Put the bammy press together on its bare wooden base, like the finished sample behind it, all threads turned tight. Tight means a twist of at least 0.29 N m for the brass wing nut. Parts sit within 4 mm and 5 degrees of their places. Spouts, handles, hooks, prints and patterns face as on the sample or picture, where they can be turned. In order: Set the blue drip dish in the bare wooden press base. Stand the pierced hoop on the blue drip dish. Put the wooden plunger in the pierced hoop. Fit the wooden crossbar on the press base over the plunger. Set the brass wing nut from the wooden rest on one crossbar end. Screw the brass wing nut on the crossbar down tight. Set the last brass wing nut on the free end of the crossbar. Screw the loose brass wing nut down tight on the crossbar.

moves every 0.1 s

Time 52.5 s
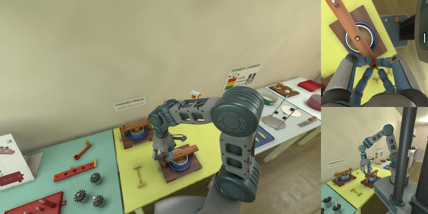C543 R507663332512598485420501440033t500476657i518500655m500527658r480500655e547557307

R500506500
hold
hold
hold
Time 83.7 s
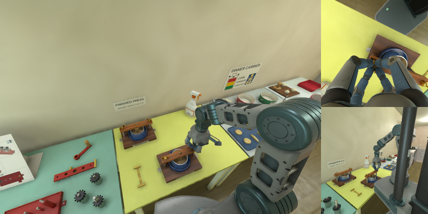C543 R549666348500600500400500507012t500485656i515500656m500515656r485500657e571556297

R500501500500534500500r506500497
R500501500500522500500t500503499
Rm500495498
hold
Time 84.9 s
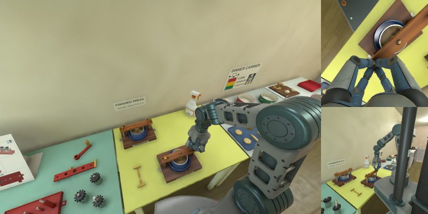C543 R549666348500600500471500596012t500485657i515500656m500516657r484500657e571555297

R500501500500533500500
R500501500500521500500
hold
hold
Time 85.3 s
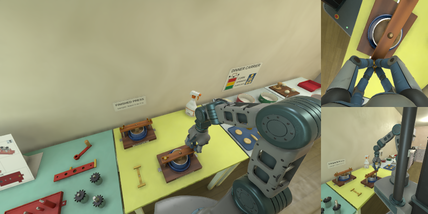C543 R549666348500600500496500600012t500485657i515500656m500516657r484500657e571555297

R501501500500500500500
hold
R501500500500507500500
R500500500500525500500e502503498
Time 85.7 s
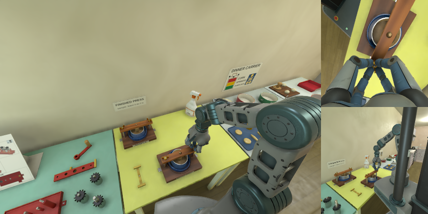C543 R549666348500600500504500600012t500485657i515500656m500516657r485500657e571555297

R500501500500540500500
R501501500500545500500
R501501500500544500500
R501500500500543500500
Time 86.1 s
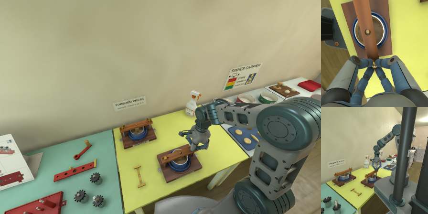C543 R549666348500600500562500578012t500485657i515500656m500516657r485500656e571555297

R500501500500542500500i493499497m500493497
R500501500500540500500t500504498i492499496m500492496r507499497
R501500500500538500500t500505497i491499496m500491495r508499496
R501501500500537500500t500506497i491499495m500490494r509499495
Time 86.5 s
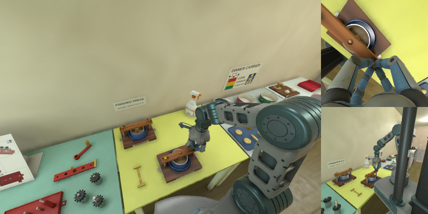C543 R549666348500600500595500532012t500484657i514500656m500515656r486500656e571555297

R500501500500531500500i491499495m500489494
R500500500500517500500t500508496i489499494m500488493r511499494
Rt500509496i488499494m500486493r511499494
Ri487499494m500485492r512499494
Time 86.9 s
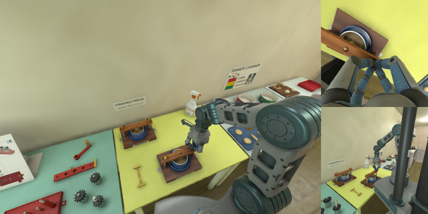C543 R549666348500600500599500512012t500485657i514500656m500516656r486500655e571555297

Rt500510495i486499493m500484491r513499493
R500500500500503500500m500483491r514499493
R501501500500517500500i487499493m500484491r511499494
R501501500500532500500i493499496r504499498
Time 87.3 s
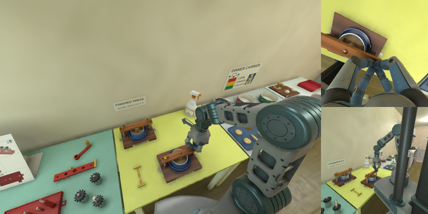C543 R549666348500600500600500498012t500485657i509500653m500516656r491500653e571555297

R500501500500529500500t500509495i496499498m500485492r503499499
R500501500500515500500i497499499m500486492r502499500
Ri497499499r502499500
Ri493500497m500486493r507500497
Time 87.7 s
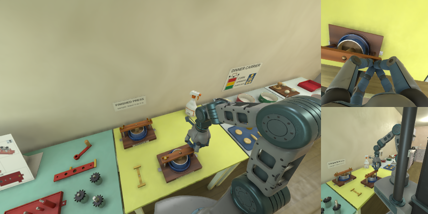C543 R549666348500600500598500480013t500484657i509500653m500516657r491500653e571555297

hold
R500501500500499500500t500508496i494500497m500487493r506500497
R500501500500492500500t500503498i500500499m500493496r500500499
R500501500500489500500t500493500i512500503m500505500r488500503
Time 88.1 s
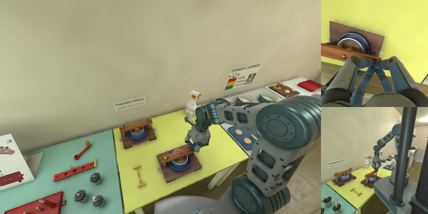C543 R549666348500600500599500488013t500484657i510500653m500516657r490500653e571555297

R500501500500493500500t500488501i518500504m500511501r482500504
R500501500t500487501i520500505m500513501r480500505
Rt500492501r485500504
Rt500498500i505500501m500504500r495500501
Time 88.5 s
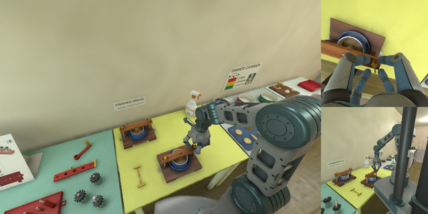C543 R549666348500600500600500492038t500471658i528500658m500528657r472500658e571555297

hold
Ri499500500
Rr501500500
hold
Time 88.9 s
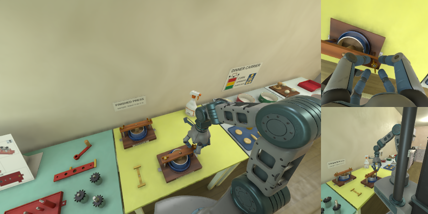C543 R549666348500600500600500492037t500472657i528500658m500528657r472500658e571555297

hold
R500491500t500490500i510500500m500509500r490500500
R500482500t500479500i522500500m500521500r478500500
R500472499t500478500i523500500m500523500r477500500
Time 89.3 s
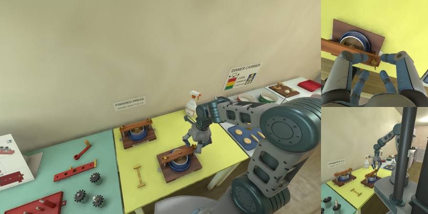C543 R549661348500600500600500492062t500459658i540500658m500540658r460500658e571554295

R500466497t500485500
R500462494
R500461492
R499463491
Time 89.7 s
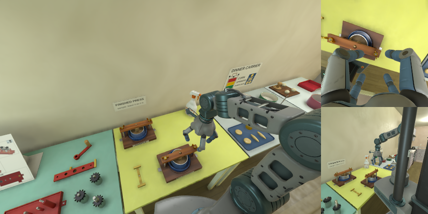C543 R549645346500600500600500492085t500449658i552500658m500552657r448500658e575553285

R499466490
R499474491
R499482493
R500491496
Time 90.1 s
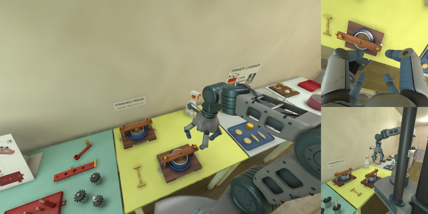C543 R548635342500600500600500492085t500448658i552500658m500552657r448500658e578553279

hold
R500500500
hold
hold
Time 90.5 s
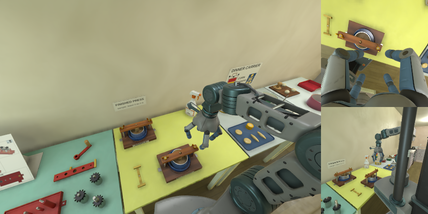C543 R548635342500600500600500492085t500448658i552500658m500552657r448500658e578553278

hold
hold
hold
hold
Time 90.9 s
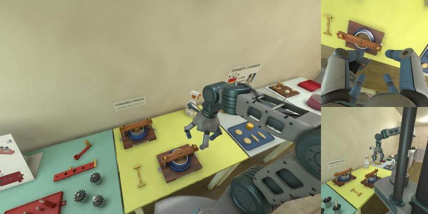C543 R548635342500600500600500492085t500448658i552500658m500552657r448500658e578553279

hold
hold
hold
hold
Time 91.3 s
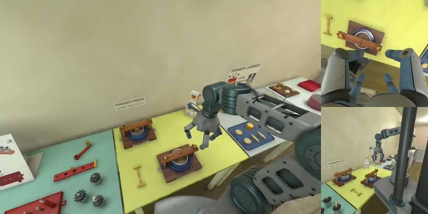C543 R548635342500600500600500492085t500448658i552500658m500552657r448500658e578553279

hold
hold
hold
hold
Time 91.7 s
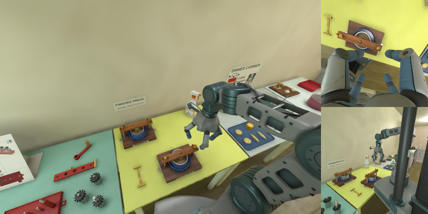C543 R548635342500600500600500492085t500448658i552500658m500552657r448500658e578553279

done
